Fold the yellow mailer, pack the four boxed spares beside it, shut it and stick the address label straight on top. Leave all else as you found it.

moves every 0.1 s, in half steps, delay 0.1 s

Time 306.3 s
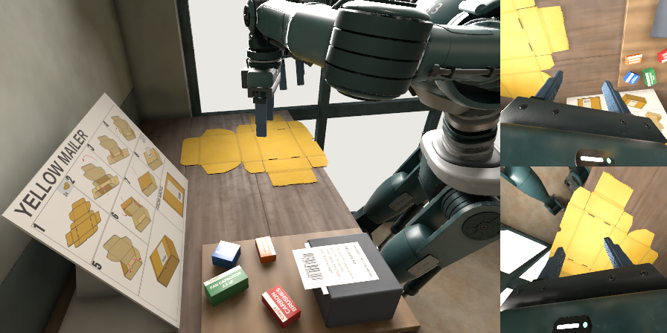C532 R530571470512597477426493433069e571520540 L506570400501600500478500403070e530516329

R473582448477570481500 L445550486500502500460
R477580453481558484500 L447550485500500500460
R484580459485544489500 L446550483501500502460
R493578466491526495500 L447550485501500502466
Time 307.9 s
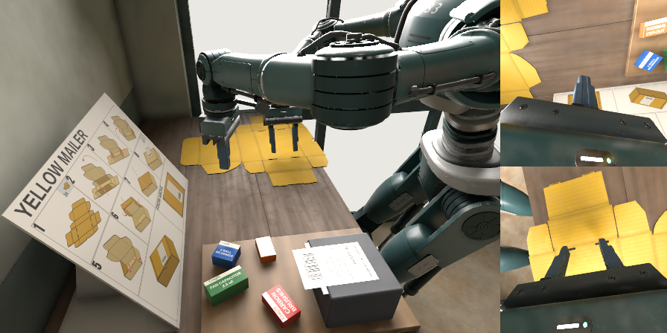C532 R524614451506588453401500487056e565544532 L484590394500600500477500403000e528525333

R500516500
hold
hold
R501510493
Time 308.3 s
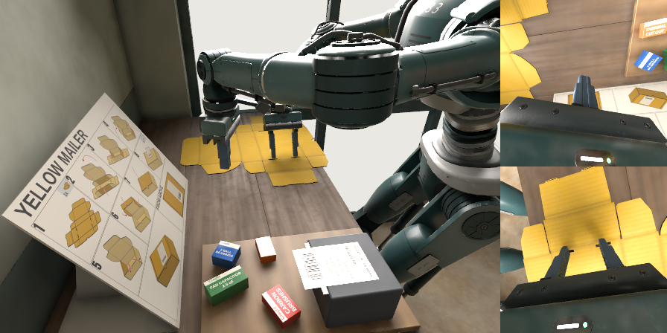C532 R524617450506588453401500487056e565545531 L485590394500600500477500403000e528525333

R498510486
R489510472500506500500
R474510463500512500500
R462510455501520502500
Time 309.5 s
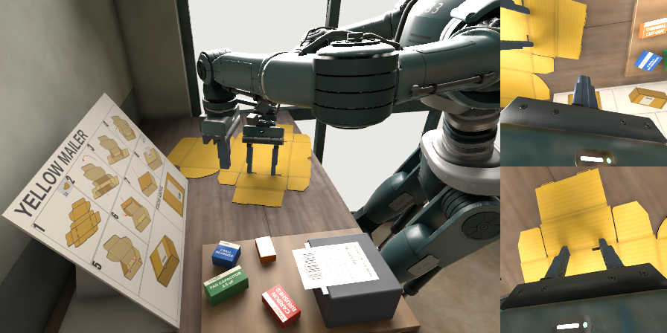C532 R505617428491588454402501520056e553547511 L485590394500600500477500403000e528525333

hold
hold
hold
R497470499500500500460 L497508508
R497436503501498502460e495458515 L495516515
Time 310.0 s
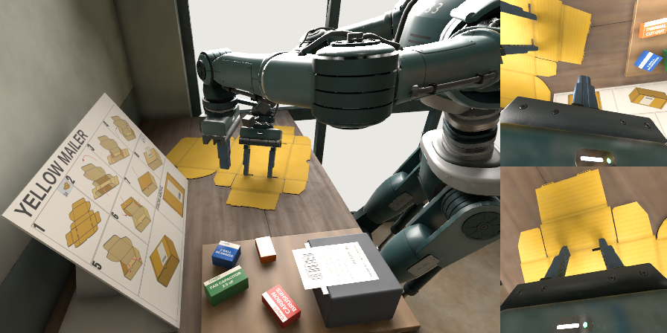C532 R503617426490588454403500523056e551547508 L485590394500600500477500403000e528525333

R499428524504486505460e500452528 L497520520
R504450552509472507460e508466536 L499518520
R502476581514454509467e514480540 L497518519
R500494601517440510500e519486542 L497518519500498500500e491500516
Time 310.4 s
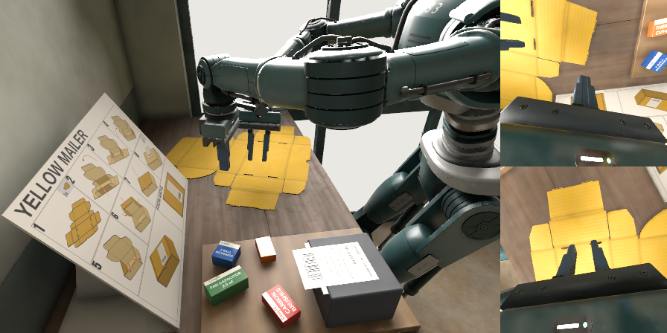C532 R503606431492590456401497514024e552540512 L484593397500600500477500403000e526527336

R500504612520434511500 L497518519
R501506616520434511500 L497518520
R501506616520434513500 L499520518
R499506615520434513500 L497518519
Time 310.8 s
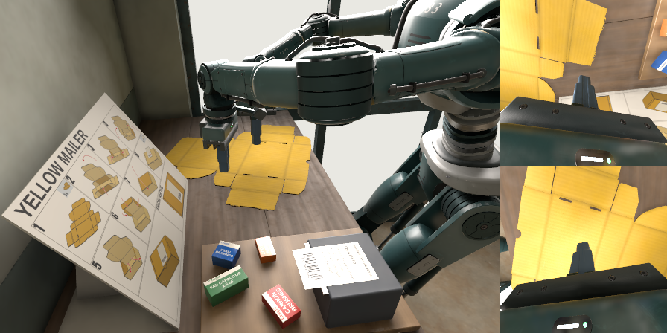C532 R503605453501594467405490469000e555537521 L483597401500600500478500402000e524527340

R499504615522434513500 L497518519500498500500
R499504615522432511500 L497518519
R497504616522432513500 L497518519
R497504616520434513500 L497518519
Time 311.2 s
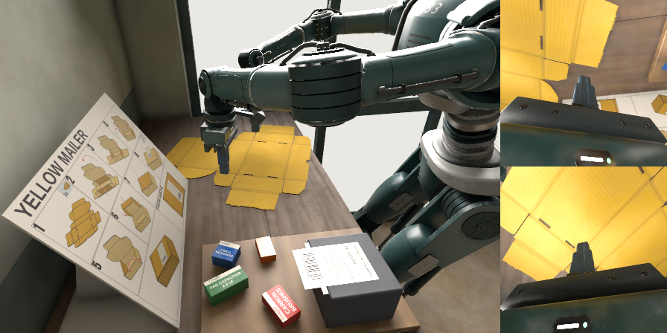C532 R503606477505598482432491428000e560535528 L483601405500600500479500402000e523529344

R497504611520436511500 L499518518
R495504601519442510500 L498516516
R496502566514462507500 L498510512
R499500530506482504500 L498504505500498500500
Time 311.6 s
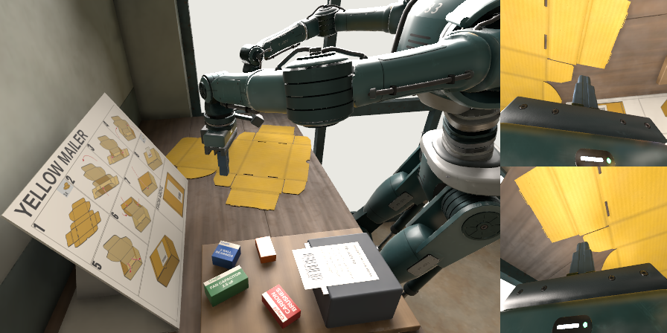C532 R502606500502600497471498404000e565533534 L482604409500600500479500402000e522531348

R500500506
hold
hold
R491524499 L490526502
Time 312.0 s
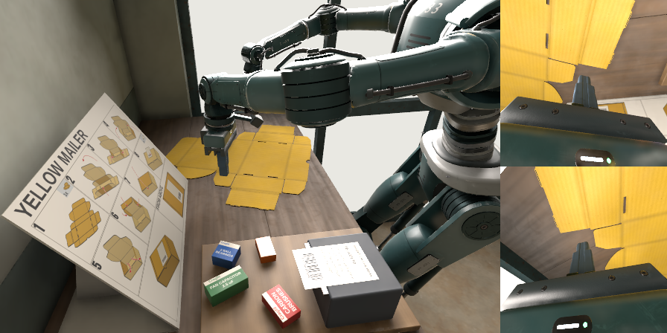C532 R502607504500600500479500402000e566532536 L482605410500600500480500402000e521532348

R484546498 L481552506500502500500
R481556497 L477564507
R484548498e485518480 L479556506
R493536499 L491542504
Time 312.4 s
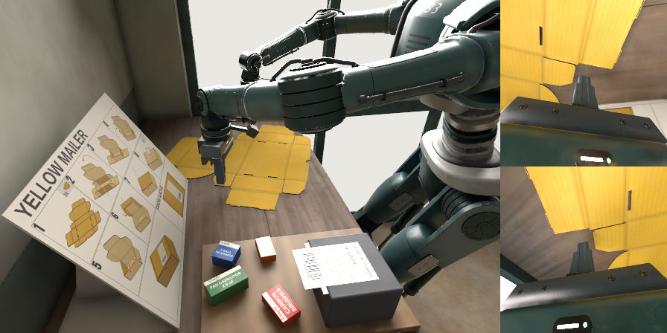C532 R499614504500600500479500402000e564536533 L478613411500600500479500402000e521536352

R497522499 L496528501
R500512500 L497514499
L497510499
hold
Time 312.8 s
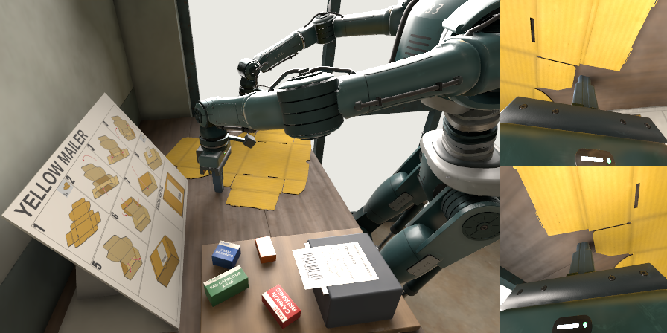C532 R498618503500600500479500402000e563538531 L477618411500600500479500402000e521540355

hold
R500504496 L499504503
R500500494 L500500504
R498500490500500500500 L501500508
R497500486 L503500512
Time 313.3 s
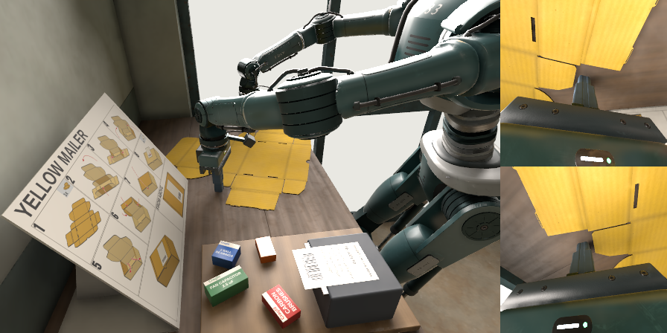C532 R498618503500600500479500402000e562538531 L477618411500600500479500402000e521540355

R498498486 L503500514
R497498488 L503498514
R497496493 L502496510
R498492494 L500490506
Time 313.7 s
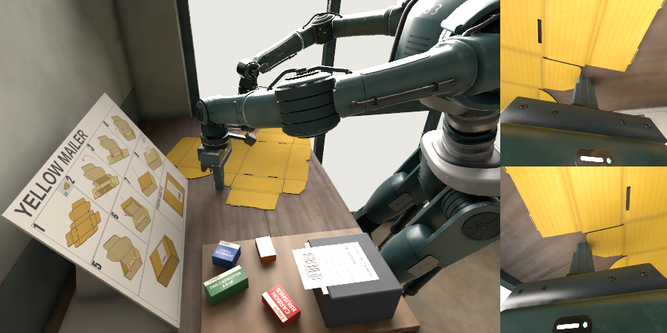C532 R498618501500600501478501402000e562538530 L478618414500600499479499402000e520540357

R499484492 L500482506
R498476490 L503476507
R497470488498500501500 L503470512
R498466484 L504466516
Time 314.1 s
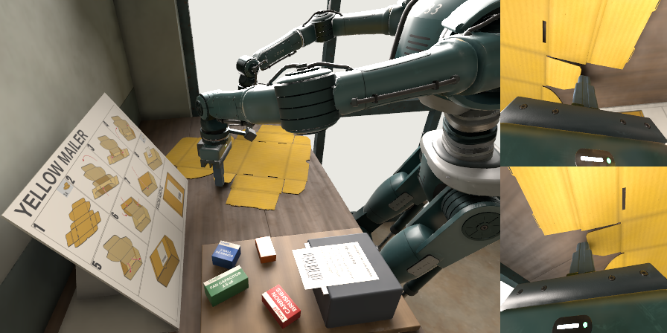C532 R498615500500600501479501402000e561537530 L478615414500600499479499402000e520538356

R495464476 L505462524
R494464470 L507464529
R493468466 L509470533
R493476462 L510476535
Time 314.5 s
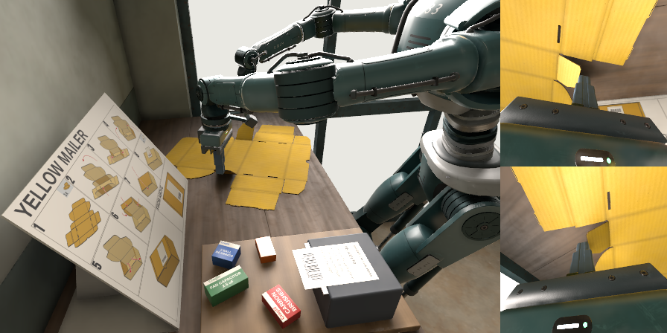C532 R497607496500600501478501402000e561533529 L479607418500600499479499402000e520535358

R493482460 L509482539
R492490458 L511488543
R490500454 L509496544
R491510452 L509506544
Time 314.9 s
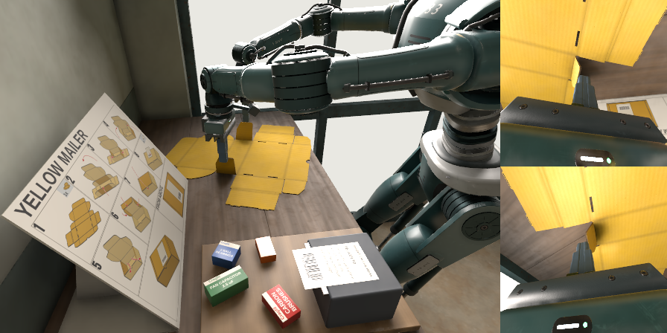C532 R495603489500600501478500402000e558531526 L481604426500600500478500402000e519533362

R492526454 L509520544
R492542458 L509530544
R495552465 L509538538
R494540468 L507540529
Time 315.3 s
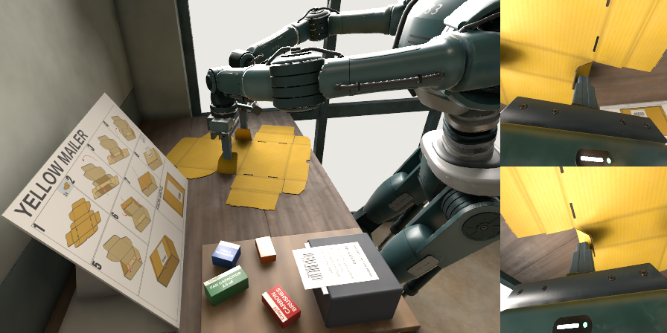C532 R493608480500600500478500402000e554534519 L482608435500600500479500402000e519535370

R496536480 L505538517
R497532488 L503532512
R499522496 L500522504
R500506500 L500506500
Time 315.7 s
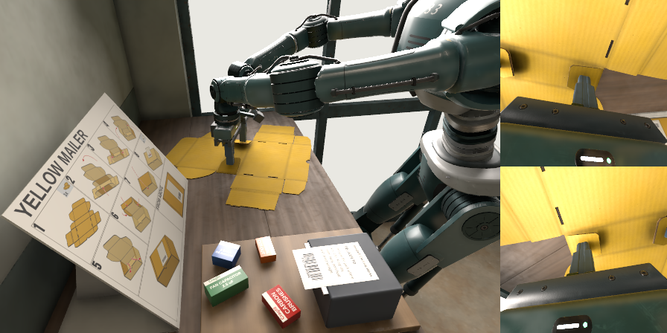C532 R492615476500600500478500402000e552538515 L483615439500600500479500402000e519540376

R503470512 L497470488
R506436526 L494434474
R510418546 L488418455
R519424559 L493424438e497450434
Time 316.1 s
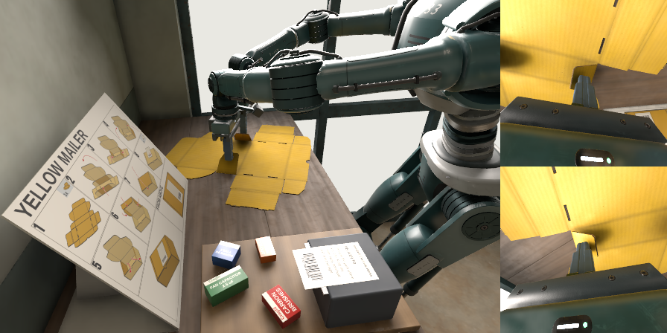C532 R493607479500600500478500402000e553535518 L483607435500600500479500402000e519537372

R542448567 L509448421
R565474565 L532474414
R585498550 L555498417
R594508531 L569506431
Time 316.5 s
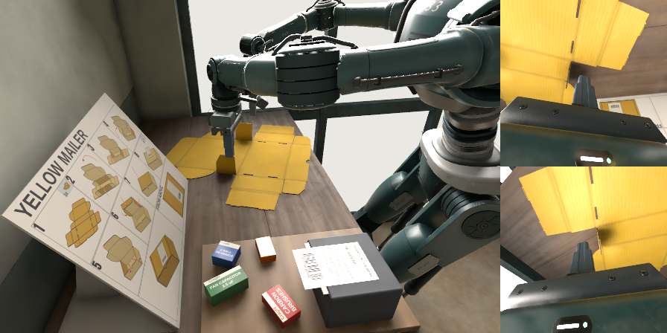C532 R503598492499600500478500402000e562528531 L486598419500600500479500402000e519529356

R601516515 L583516443
R605520505 L593522452500500500500
R607522498 L599524456
R606522496e556500538 L597522457
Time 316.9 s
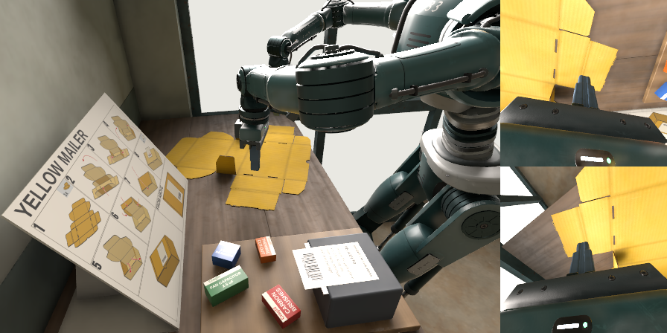C532 R524601495499600500478500402000e575528544 L504601407499600500479500402000e525529339

R603522498 L592522456e527502450
R592518500 L583520460
R562512499 L555510476
R530508499 L528508489
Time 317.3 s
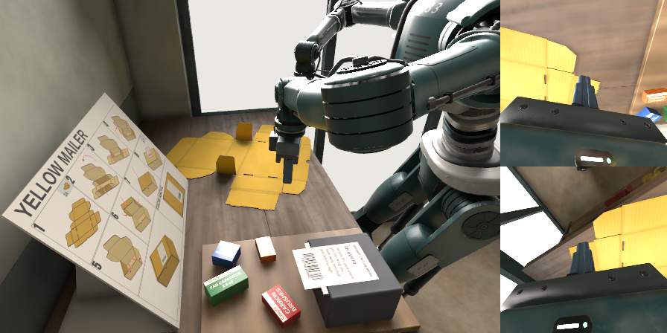C532 R545605495499600500478500402000e587528551 L523605399499600500479500402000e531530328

hold
hold
R500500500
hold
R500504500 L498502501
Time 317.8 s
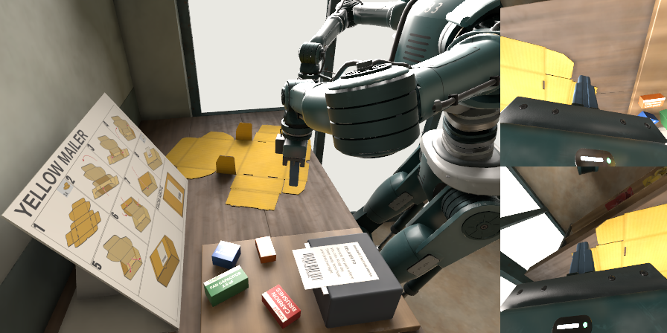C532 R546605495500600500478500402000e589529552 L524606398500600500479500402000e532531326

R496520495 L497520503498502501500
R494538490 L499538507
R492550486500502500500 L497548510500502500500
R493548488 L497548510
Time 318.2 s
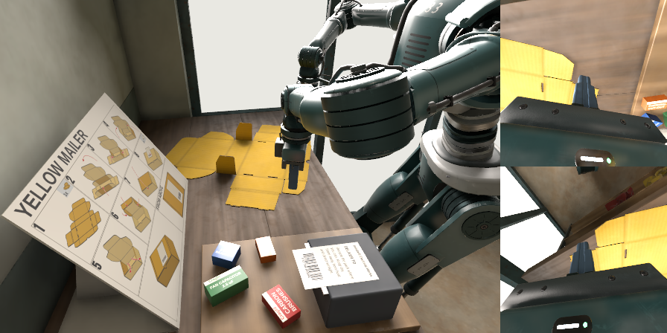C532 R546609494500600500478500402000e587531551 L524610399500600499478499403000e531532328

R494538491 L499538507
R497526493 L500526506
R499514492 L501512508
R498504490 L502504510
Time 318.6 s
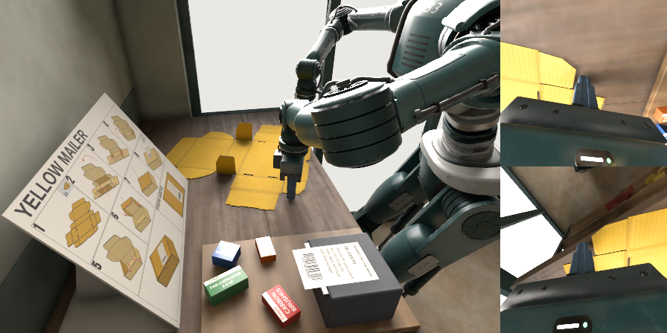C532 R545618492500600501478501403000e583535549 L524618401500600500477500403000e530536331

R497498488 L503500512
R497498486 L503498512
R499496492 L501496508
R498492494 L501490508
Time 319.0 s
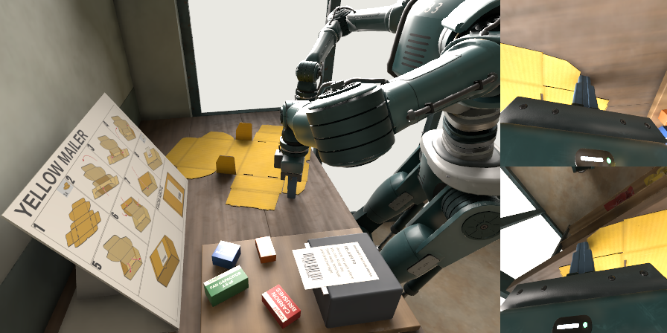C532 R544618490500600501477501403000e581535548 L524618403500600499477499403000e529537333

R498484494 L503484507
R499476492 L504476509
R497470486 L503470512
R495466483 L504466516
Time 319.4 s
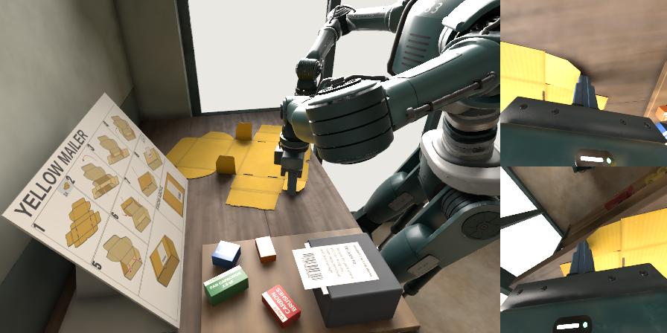C532 R544615489500600501477501403000e581534548 L524615403499600499478499403000e528536333

R495464476 L507464523
R495466472 L507464529
R493470466497500499500 L509470533
R492476464 L510476537
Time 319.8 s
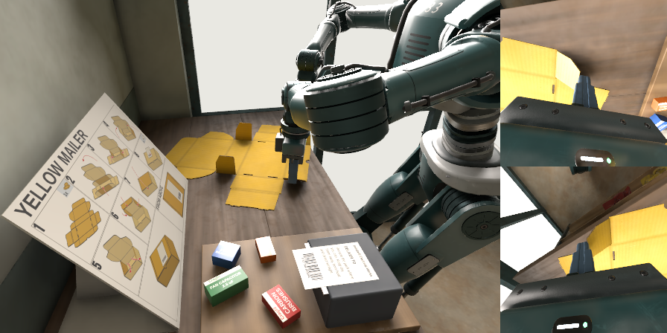C532 R543608486500600501477501403000e580531547 L525608406499600499478499403000e527533335

R493482460 L512482540
R492490458 L512490540e483492539
R490500454e463498472 L511500543
R490510454 L512510545
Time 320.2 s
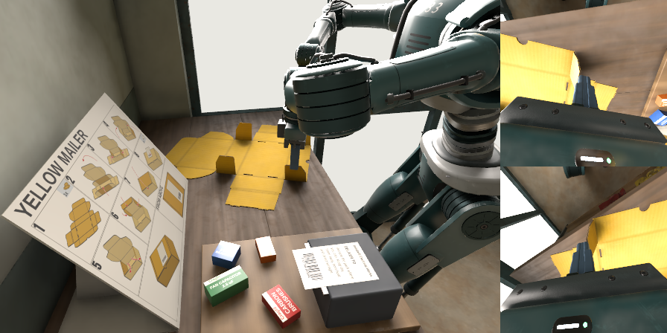C532 R542603479500600501477501403000e574530543 L527603414499600499478499403000e524531341

R491524456 L512522545
R492540458 L511528543
R493546462 L509536538
R494540468 L507540529
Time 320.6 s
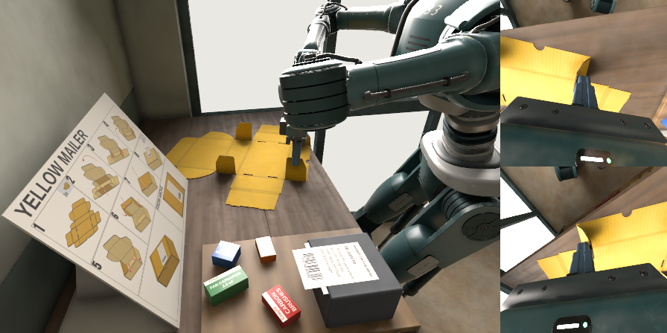C532 R539607470500600501477501403000e566532536 L529607423500600499477499403000e521534351

R496536480498500501500 L506538519
R498532490 L503532512
R499520496 L500522506
R500504500 L500506500
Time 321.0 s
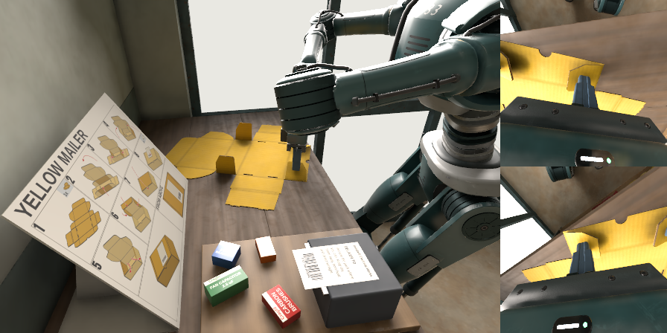C532 R539614465500600500477500403000e563537532 L530614428500600499477499403000e520539356

R502468510 L497468488
R508432525 L496430474
R517412538 L501412459
R525418542 L504418451
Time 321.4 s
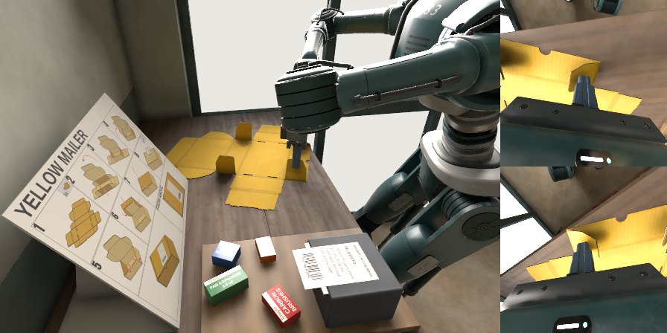C532 R539609467500600500477500403000e565534534 L529609425500600500477500403000e520536353

R520446529 L504446466
R510476513 L502476484
R502496506 L500496496
L499500498
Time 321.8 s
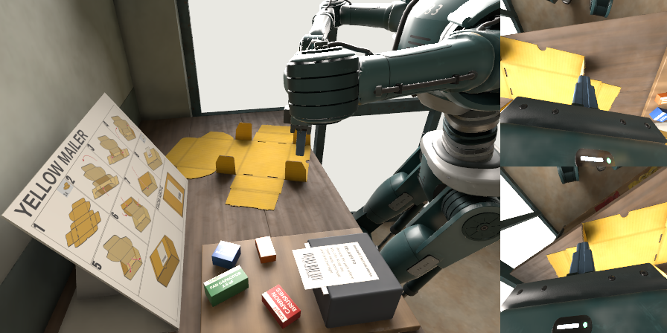C532 R543597473500600500477499403000e571527541 L530597418499600500477500403000e522529345

R500500500
hold
hold
hold
R494500481495532493540 L501502502503500507528
